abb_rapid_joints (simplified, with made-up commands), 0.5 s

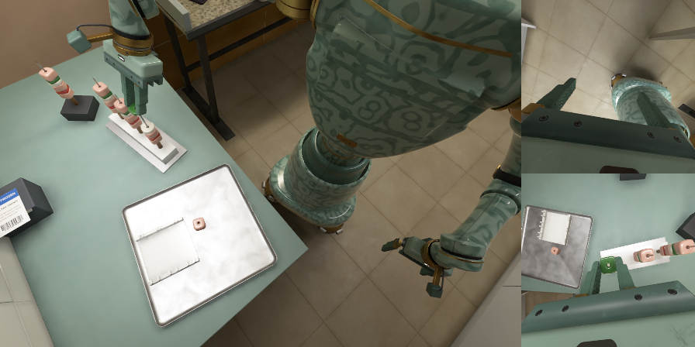R joints 103 94 -84 126 105 -90 -115, 445 -435 973, 43 -4 -90, -9 -100 0, 26. L joints -9 33 -4 124 71 -120 62, 305 323 674, 0 0 -100, 0 -100 0, 110. Torso joints 248. Base. Camera 606 -28 1413, -37 -19 -91, -54 84 5
T_ROB_R: MoveAbsJ [103.1,94.5,-84.2,126.4,105.1,-89.9,-114.8], v10, fine, tool0;
T_ROB_R: g_MoveTo 26.5;
T_ROB_L: MoveAbsJ [-8.5,33.4,-3.7,124.1,70.8,-120.1,61.8], v10, fine, tool0;
T_ROB_L: g_MoveTo 110.0;
Set_torso [248.3];
Set_base [0.0,0.0,0.0];

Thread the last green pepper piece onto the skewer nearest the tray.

T_ROB_R: MoveAbsJ [97.1,95.0,-89.6,126.2,93.5,-78.1,-117.3], v150, fine, tool0;
T_ROB_R: g_MoveTo 20.8;
T_ROB_L: MoveAbsJ [-8.4,33.4,-3.8,124.1,70.8,-120.2,62.0], v10, fine, tool0;
